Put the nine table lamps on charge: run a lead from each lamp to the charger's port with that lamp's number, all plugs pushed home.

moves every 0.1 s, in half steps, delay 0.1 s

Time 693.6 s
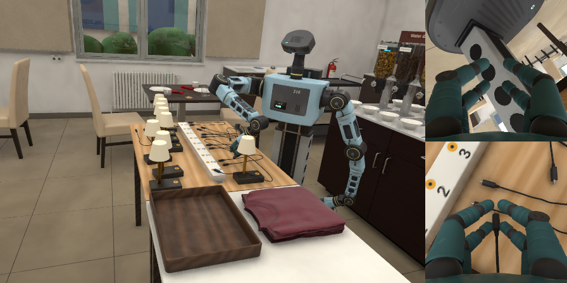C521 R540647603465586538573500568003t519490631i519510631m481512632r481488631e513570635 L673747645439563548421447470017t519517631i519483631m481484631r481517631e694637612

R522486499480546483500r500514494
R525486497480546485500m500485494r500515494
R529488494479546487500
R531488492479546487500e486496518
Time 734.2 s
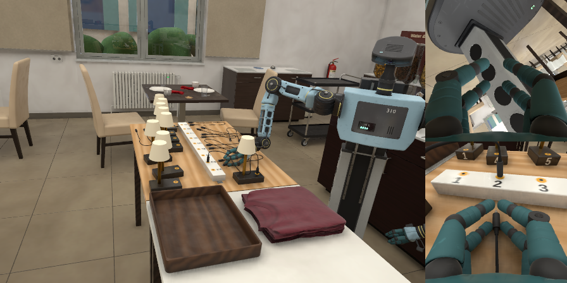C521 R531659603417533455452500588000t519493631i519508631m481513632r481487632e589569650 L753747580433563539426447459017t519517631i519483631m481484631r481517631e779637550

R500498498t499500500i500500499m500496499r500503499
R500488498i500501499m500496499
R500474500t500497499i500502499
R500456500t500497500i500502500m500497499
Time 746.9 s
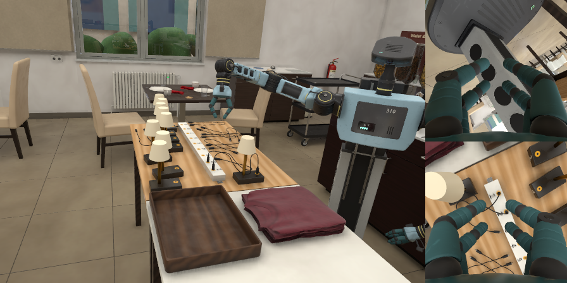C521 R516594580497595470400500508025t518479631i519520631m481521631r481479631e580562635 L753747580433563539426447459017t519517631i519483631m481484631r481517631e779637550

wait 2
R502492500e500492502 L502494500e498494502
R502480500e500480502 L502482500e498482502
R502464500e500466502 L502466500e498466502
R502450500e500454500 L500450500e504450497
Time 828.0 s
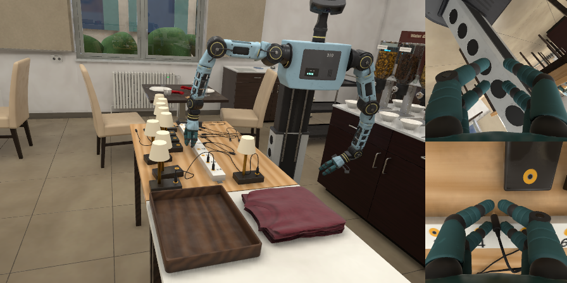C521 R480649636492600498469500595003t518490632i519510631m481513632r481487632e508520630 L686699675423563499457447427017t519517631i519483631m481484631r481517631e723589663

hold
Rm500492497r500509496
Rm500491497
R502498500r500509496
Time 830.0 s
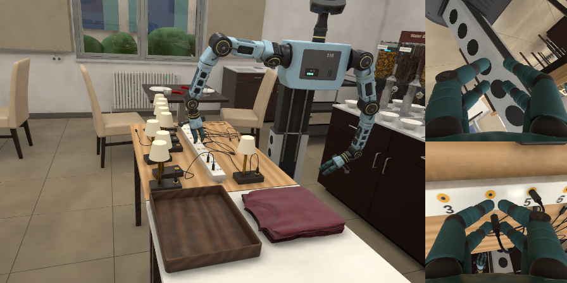C521 R492643632521594526467482593003t518490632i519510631m481512632r481488632e511521613 L686699675423563499457447427017t519517631i519483631m481484631r481517631e723589663

Rr500517493
Rm500484494
Rm500484493
R500502500r500518492
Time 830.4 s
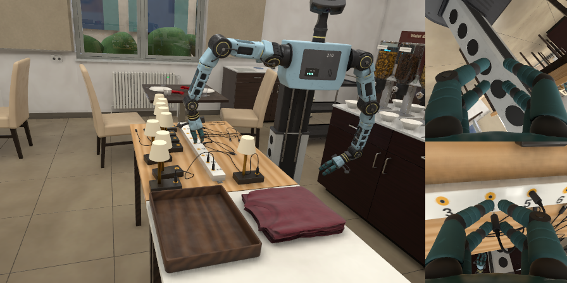C521 R491643631521594526467482593003t518490632i519510631m481512632r481488632e511521613 L686699675423563499457447427017t519517631i519483631m481484631r481517631e723589663

R491518495498500500500m500483493
R479534493496500498500
R479536493m500483492r500519491
R486530496
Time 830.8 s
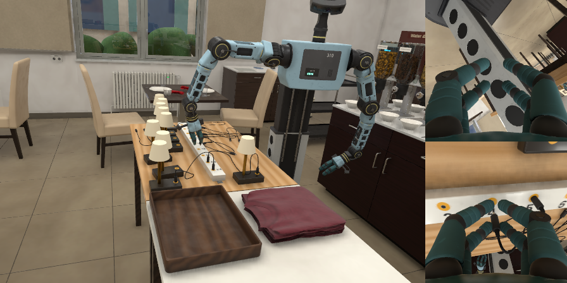C521 R490646631522594525467483593003t518490632i519510631m481512632r481488632e510524615 L686699675423563499457447427017t519517631i519483631m481484631r481517631e723589663

R494520499m500482492
R500514500r500520491
R502512500
R502510500m500482491r500521490
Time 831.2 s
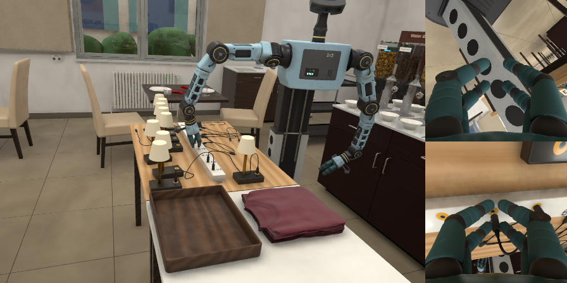C521 R488650630522594525467484593003t518490632i519510631m481511632r481488632e509529618 L686699675423563499457447427017t519517631i519483631m481484631r481517631e723589663

R502508500
Rm500481491
Rr500522489
hold
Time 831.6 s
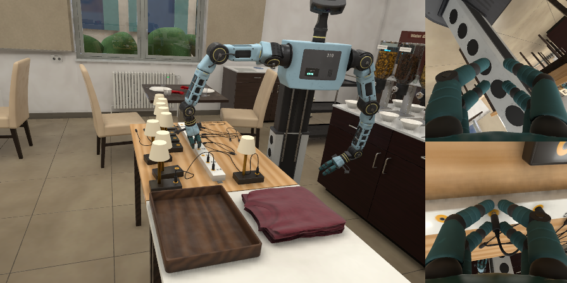C521 R488651630522594525467484593003t518490632i519510631m481511631r481488632e509530619 L686699675423563499457447427017t519517631i519483631m481484631r481517631e723589663

hold
R502502500498500504500m500480491r500522489
R502502502497498508500r500523489
R502504500m500480490
R502506500r500523488
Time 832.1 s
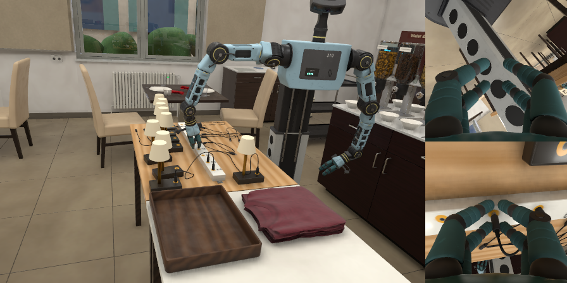C521 R488651630520595524466484593003t518490632i519510631m481511632r481488632e509529618 L686699675423563499457447427017t519517631i519483631m481484631r481517631e723589663

R498512500m500479490
R496516499r500524488
R496518499
R500518502
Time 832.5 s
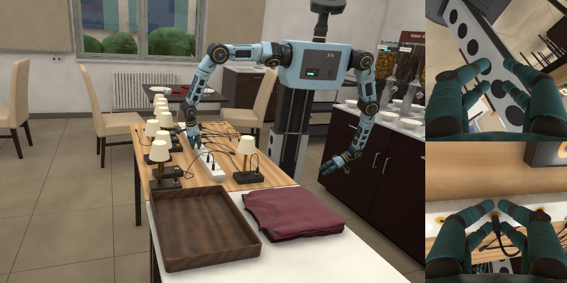C521 R488652630519595524466484593003t518490632i519510631m481512632r481489631e509530619 L686699675423563499457447427017t519517631i519483631m481484631r481517631e723589663

R503514504m500477489
R507514507
R503512504m500476488
R499508504m500475488r500522490
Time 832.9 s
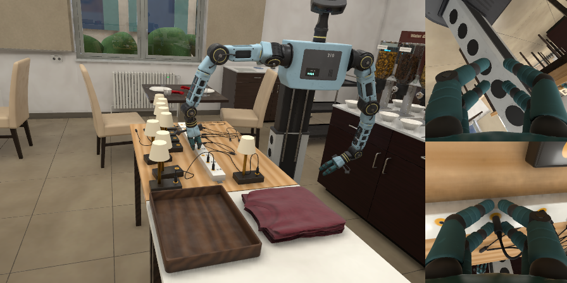C521 R489653630519595524466484593003t518490632i519510631m481513632r481491630e509531620 L686699675422563499458447427017t519517631i519483631m481484631r481517631e723589663

R496500501
R498494502m500474487r500522490
R499490504r500522490
R500488502m500473486
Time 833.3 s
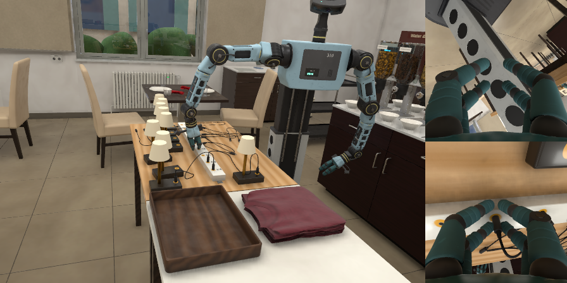C521 R488653630519595524466484593003t518490632i519510631m481513632r481490631e509531620 L686699675423563499457447427017t519517631i519483631m481484631r481517631e723589663

hold
hold
Rm500474485
Rm500474485
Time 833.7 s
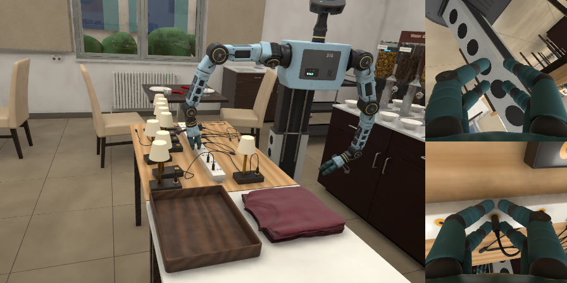C521 R488653630519595523466484593003t518490632i519510631m481511632r481488632e509530619 L686699675423563499457447427017t519517631i519483631m481484631r481517631e723589663

Rm500474485r500525487
hold
Rr500526487
R502498502m500474484r500526486
R502500502t500495499i500505500m500478485r500521487
R502502502t500483500i500517501m500491490r500509491
Ri500516500m500494490r500506491
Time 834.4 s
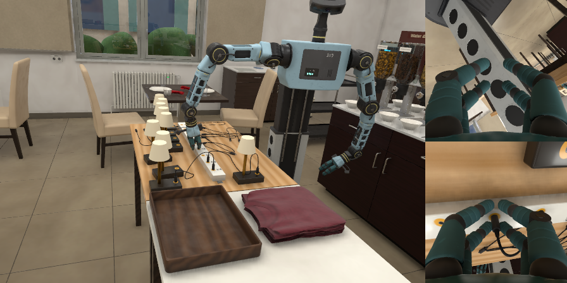C521 R488653630519595523466484593009t518488631i519512631m481511631r481488631e509530620 L686699675423563499457447427017t519517631i519483631m481484631r481517631e723589663

R500498500i500512500m500497492r500503493
Rm500499495r500502496
Rm500502498r500500498
Rm500504501r500497500
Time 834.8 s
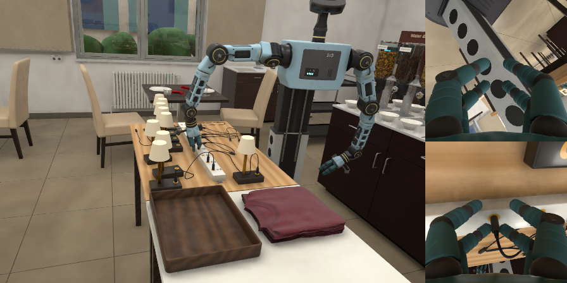C521 R488653630519595524466484593037t518474632i519527631m481513625r481486626e509530620 L686699675423563499457447427017t519517631i519483631m481484631r481517631e723589663

Rm500506502r500495501
R502498500m500508504r500491503
R502494500m500510505r500490504
R500484498m500509505r500492504
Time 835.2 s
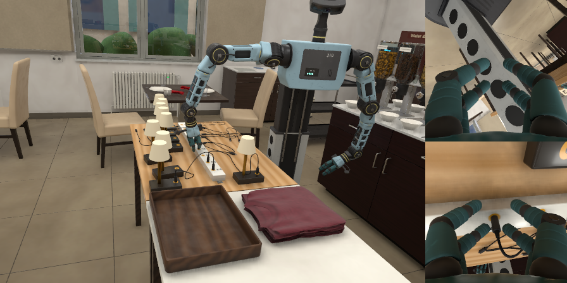C521 R488653630519595524466484593037t518473632i519527631m481519627r481480628e509530619 L686699675423563499457447427017t519517631i519483631m481484631r481517631e723589663

R497462494m500506503
R492438487r500497501
R488410480495500495500
R486388480489498493500
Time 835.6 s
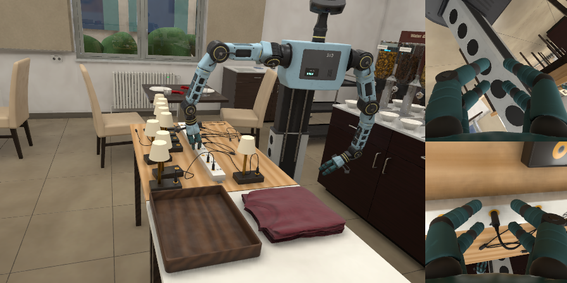C521 R487647629519595524466484593037t518473632i519527631m481526631r481473631e510524615 L686699675423563499457447427017t519517631i519483631m481484631r481517631e723589663

R487370490484498486500
R486360502482496484500t500506500i500495500m500495500r500505500
R484354512486496484500e527410495
R484354516490496485500i500495500m500495500r500505500e531418494
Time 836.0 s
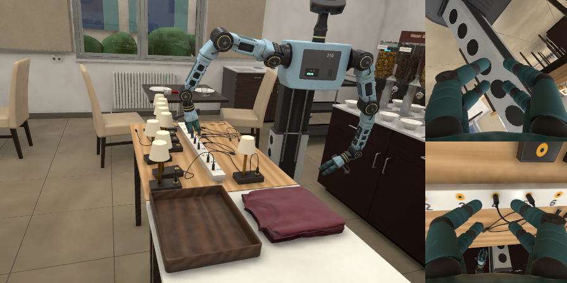C521 R485627627524596516464493593033t518476632i519525631m481525631r481475631e514508613 L686699675423563499457447427017t519517631i519483631m481484631r481517631e723589663

R486360516494496487500t500503499i500496499m500496499r500504499
R490372515497496490500t500500499i500498500m500499500r500502500
R490394515499498492500
R490418513499498494500t500499500
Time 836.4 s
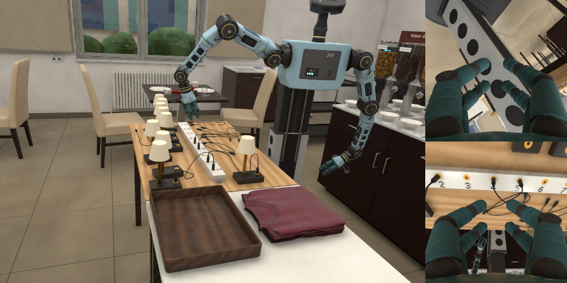C521 R482606630529595513461499592025t518480631i519521631m481521631r481479631e519497612 L686699675423563499457447427017t519517631i519483631m481484631r481517631e723589663

R493450509
R497474506
hold
R502496502502500498500
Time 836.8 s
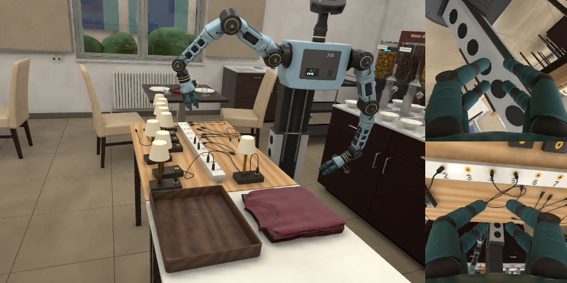C521 R481597631531594513461500592026t518479631i519521631m481521631r481479631e520495613 L686699675423563499457447427017t519517631i519483631m481484631r481517631e723589663

hold
R502498500
hold
hold
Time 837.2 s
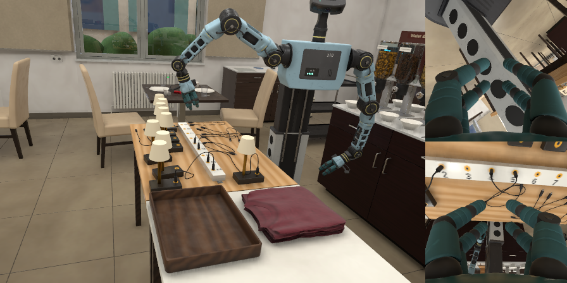C521 R481597631532594514461500592026t518479631i519521631m481521631r481479631e520495612 L686699675423563499457447427017t519517631i519483631m481484631r481517631e723589663

R499502508502500502500
R495508524507504507500
R485516551514506516500
R477522582525510525500e493506505
R467526613534512537500e491508509
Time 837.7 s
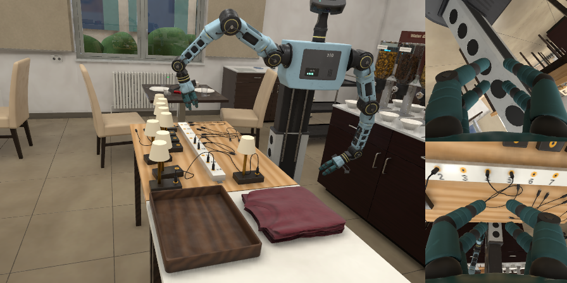C521 R480599636528594517463494593026t518479631i519521631m481521631r481479631e519496613 L686699675423563499457447427017t519517631i519483631m481484631r481517631e723589663

R460526640540514548500e490510513
R455522662543512558500e488512515
R453514673544508566500e488514517
R453500675541502574500e486516516
